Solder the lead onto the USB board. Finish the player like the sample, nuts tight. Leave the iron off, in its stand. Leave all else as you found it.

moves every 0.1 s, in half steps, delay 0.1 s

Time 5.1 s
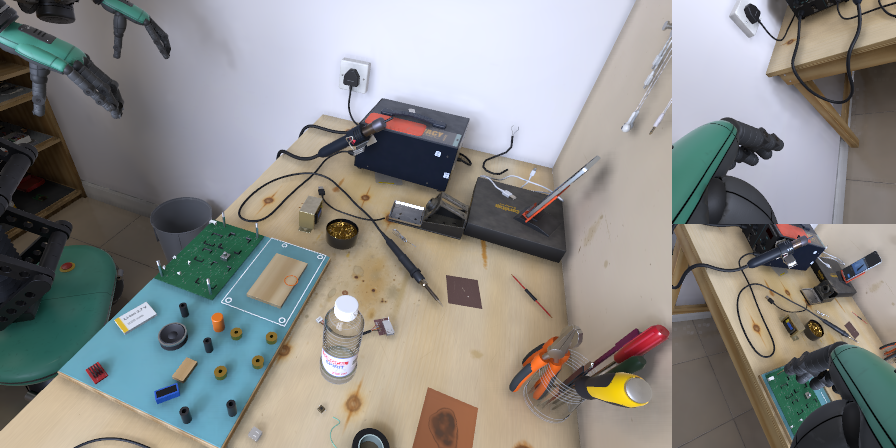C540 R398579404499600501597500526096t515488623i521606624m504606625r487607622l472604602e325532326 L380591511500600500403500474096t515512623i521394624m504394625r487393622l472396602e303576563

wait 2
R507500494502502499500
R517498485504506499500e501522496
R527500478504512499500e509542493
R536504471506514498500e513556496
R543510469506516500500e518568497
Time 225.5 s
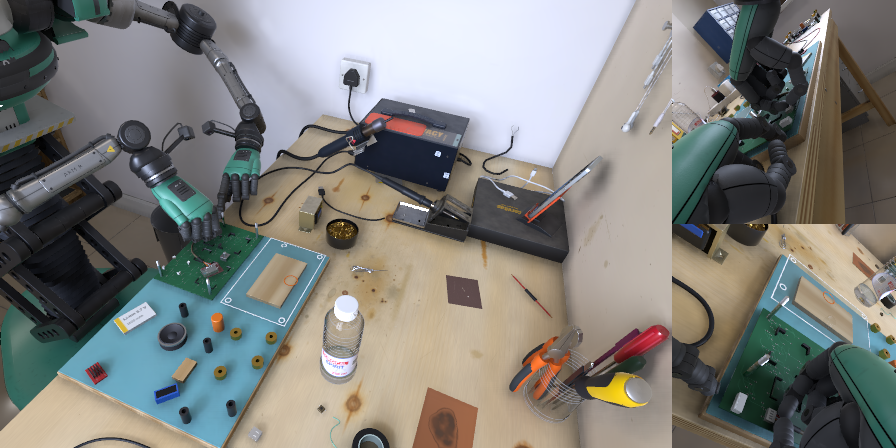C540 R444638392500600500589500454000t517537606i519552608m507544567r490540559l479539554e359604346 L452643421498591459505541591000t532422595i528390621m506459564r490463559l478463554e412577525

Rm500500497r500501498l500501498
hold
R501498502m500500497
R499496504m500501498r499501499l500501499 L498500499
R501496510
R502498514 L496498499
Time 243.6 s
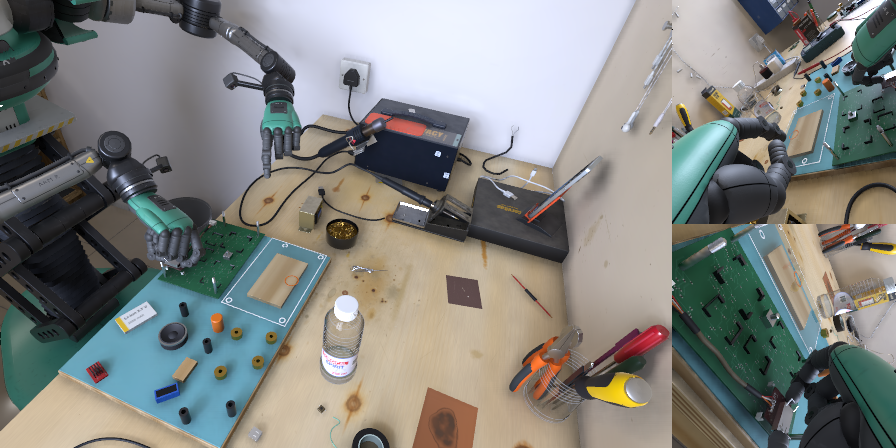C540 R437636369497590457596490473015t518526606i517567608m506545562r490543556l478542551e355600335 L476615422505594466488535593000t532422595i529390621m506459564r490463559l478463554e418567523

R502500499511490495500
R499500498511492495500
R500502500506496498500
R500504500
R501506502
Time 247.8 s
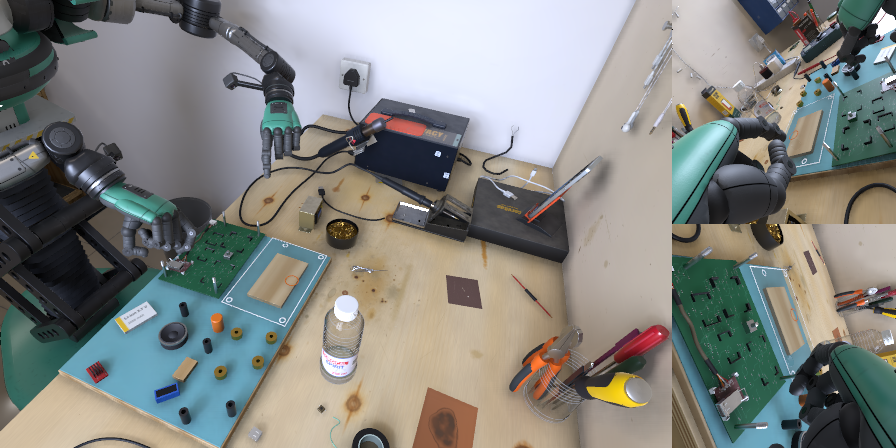C540 R436625363513592464598492516028t516517607i516577607m506544574r490540566l479539560e342590318 L476615422505594465488535593000t532422595i529390621m506459564r490463559l478463554e418567523

R491496475499460504500e465460462
R492496477499460502500e465458464
R492496477499460502500
R491498475499460504500
R491498475499460504500
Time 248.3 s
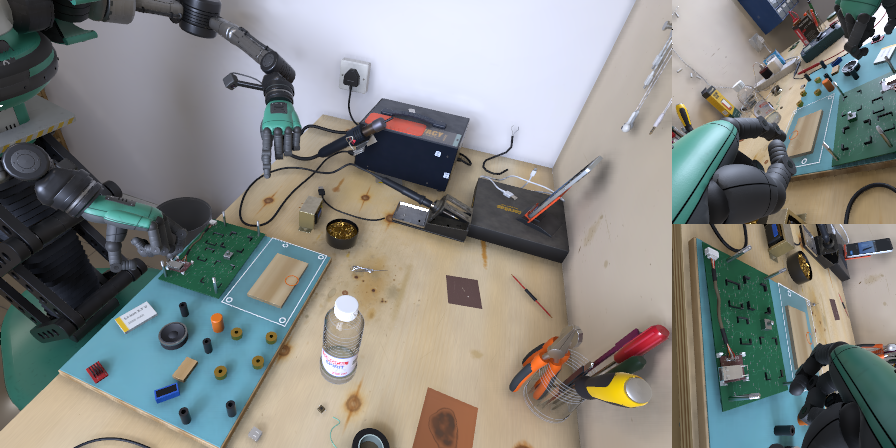C540 R434624358522592468587496550028t516517607i516577607m506544574r490540566l479539560e334581310 L476615422505594466488535593000t532422595i529390621m506459564r490463559l478463554e418567523

R492498477499460504500
R494496477499460502500
R494498477499460502500
R492500479499460502500
R494502485499460504500
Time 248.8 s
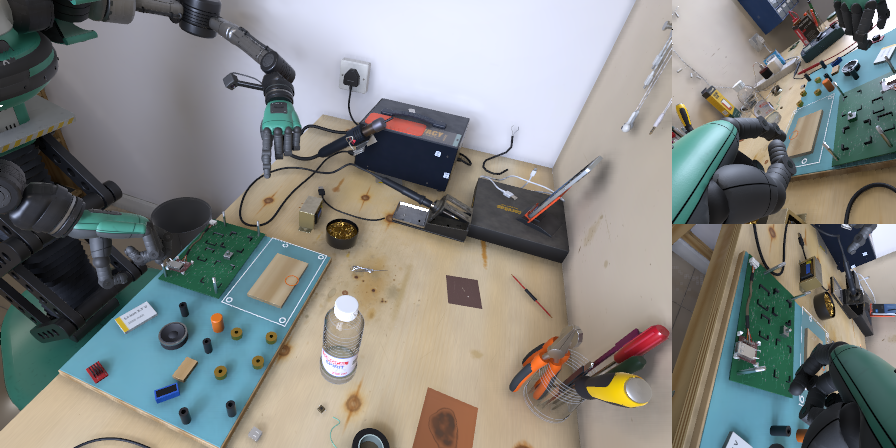C540 R433624352530592476564499577028t516517607i516577607m506544574r490540566l479539560e329574306 L476615422505594466488535593000t532422595i529390621m506459564r490463559l478463554e418567523

R494502487501460502500
R497504490500458500500
R497506490500458500500
R496508495500458500500
R496508493500460500500
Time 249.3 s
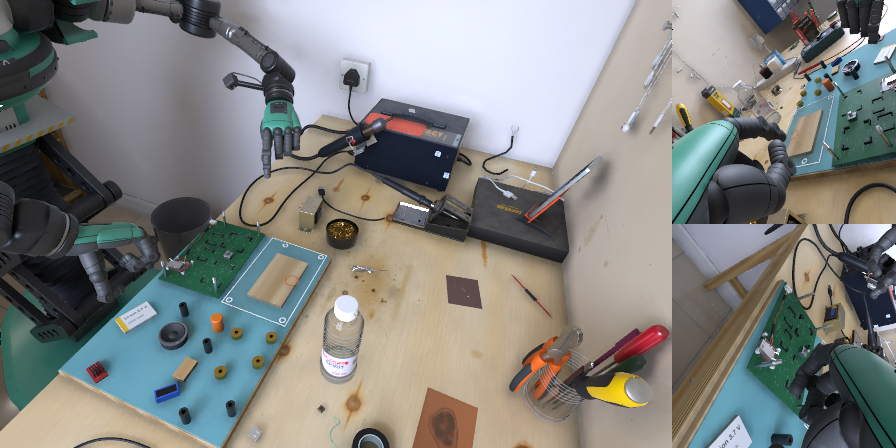C540 R432625350535593486537500593028t516517607i516577607m506544574r490540566l479539560e330573306 L476615422505594466488535593000t532422595i529390621m506459564r490463559l478463554e418567523

R498508492500460500500
R498506492501458502500
R498506494501458502500
R498506494500460500500
R498508492500460500500
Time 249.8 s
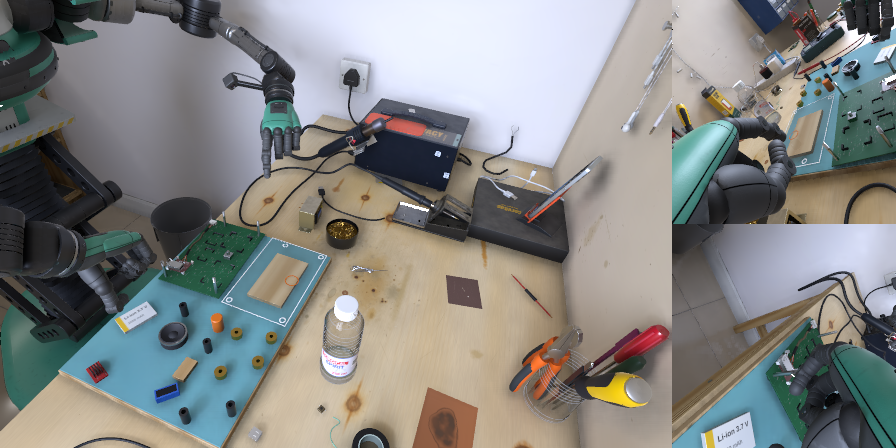C540 R432627349537593501498499600028t516517607i516577607m506544574r490540566l479539560e337576309 L476615422505594466488535593000t532422595i529390621m506459564r490463559l478463554e418567523

R500508492500460500500
R500506492498460501500e538498510
R498506492498460501500e539496512
R498506492500460500500e539498514
R498508494500460500500e542500517
